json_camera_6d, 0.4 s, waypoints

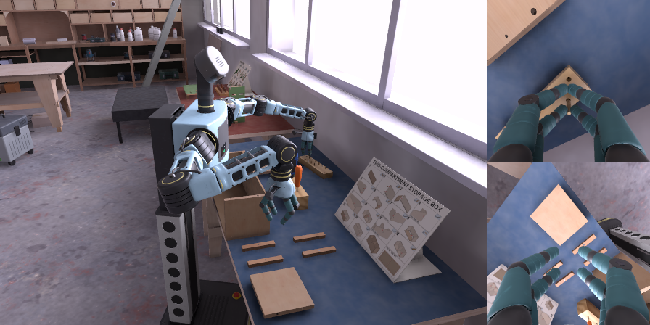R 108 162 1090, 1 90 43, -89 -20 42, 26, tips 18 -21 130, 19 21 131, -19 21 131, -19 -21 131. L 358 -58 2021, 1 90 43, 34 -41 85, 0, tips 19 5 131, 19 -8 131, -19 -9 132, -19 10 131. Base. Camera 1735, -1 -90 -43
{"right": {"position": [0.108, 0.162, 1.090], "rotation": [-0.465, 0.387, -0.796, -0.885, -0.198, 0.421], "gripper": 0.026, "thumb": [0.018, -0.021, 0.130], "index": [0.019, 0.021, 0.131], "middle": [-0.019, 0.021, 0.131], "ring": [-0.019, -0.021, 0.131]}, "left": {"position": [0.358, -0.058, 2.021], "rotation": [-0.941, -0.135, 0.311, 0.339, -0.413, 0.845], "gripper": 0.000, "thumb": [0.019, 0.005, 0.131], "index": [0.019, -0.008, 0.131], "middle": [-0.019, -0.009, 0.132], "ring": [-0.019, 0.010, 0.131]}, "base": [0.000, 0.000, 0.000]}

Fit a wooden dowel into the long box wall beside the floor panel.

{"right": {"position": [0.107, 0.162, 1.090], "rotation": [-0.465, 0.388, -0.796, -0.885, -0.198, 0.421], "gripper": 0.026, "thumb": [0.018, -0.021, 0.130], "index": [0.019, 0.021, 0.131], "middle": [-0.019, 0.021, 0.131], "ring": [-0.019, -0.021, 0.130]}, "left": {"position": [0.314, -0.101, 1.888], "rotation": [-0.964, -0.070, 0.257, 0.262, -0.424, 0.867], "gripper": 0.000, "thumb": [0.019, 0.003, 0.130], "index": [0.019, -0.004, 0.129], "middle": [-0.019, -0.003, 0.129], "ring": [-0.019, 0.004, 0.129]}, "base": [0.000, 0.000, 0.000]}
